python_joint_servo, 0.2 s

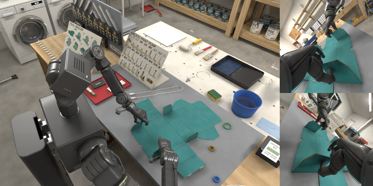R joints 32 56 -62 116 66 -30 -16, 426 -97 57, 13 26 -96, 45 84 30, 26, tips 15 14 90, 13 68 92, 5 37 61, -9 33 56, -18 33 50. L joints 96 46 -143 116 122 16 -43, 425 92 57, 14 -28 -95, -45 84 -31, 27, tips 16 -13 90, 13 -68 91, 6 -36 62, -8 -34 56, -18 -32 50. Torso joints 787. Base. Camera 10 -597 1089, 36 63 -69, 86 -51 0
right.servo_j([0.555, 0.979, -1.077, 2.031, 1.160, -0.517, -0.273])
right.gripper.move(0.026)
right.move_thumb(0.015, 0.014, 0.090)
right.move_index(0.013, 0.068, 0.092)
right.move_middle(0.005, 0.037, 0.061)
right.move_ring(-0.009, 0.033, 0.056)
right.move_little(-0.018, 0.033, 0.050)
left.servo_j([1.679, 0.795, -2.502, 2.028, 2.122, 0.271, -0.750])
left.gripper.move(0.027)
left.move_thumb(0.016, -0.013, 0.090)
left.move_index(0.013, -0.068, 0.091)
left.move_middle(0.006, -0.036, 0.062)
left.move_ring(-0.008, -0.034, 0.056)
left.move_little(-0.018, -0.032, 0.050)
torso.move(0.787)
base.move(0.000, 0.000, 0.000)

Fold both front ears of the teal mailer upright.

right.servo_j([0.454, 0.861, -1.030, 2.026, 0.809, -0.541, 0.003])
right.gripper.move(0.031)
right.move_thumb(0.016, 0.008, 0.091)
right.move_middle(0.005, 0.037, 0.062)
right.move_ring(-0.009, 0.034, 0.055)
right.move_little(-0.018, 0.032, 0.049)
left.servo_j([1.664, 0.630, -2.564, 2.023, 2.376, 0.484, -0.859])
left.gripper.move(0.031)
left.move_thumb(0.016, -0.009, 0.091)
left.move_index(0.013, -0.069, 0.091)
left.move_middle(0.006, -0.037, 0.063)
left.move_ring(-0.008, -0.034, 0.055)
base.move(0.000, 0.000, 0.001)
